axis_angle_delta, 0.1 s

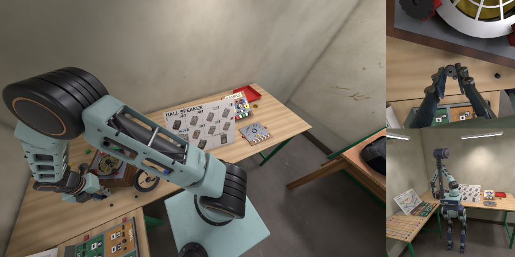R 279 445 864, 0 0 -100, 13 -99 0, 23. Base. Head -24 52. Camera -11 104 1548, 56 -25 -79, -41 -91 0

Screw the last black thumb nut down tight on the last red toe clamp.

position: 0.0 0.0 1.3; rotation: 0.00 0.00 1.00 5.0; gripper: 1.3
base: 0.0 0.0 0.0
head: 0.1 0.0
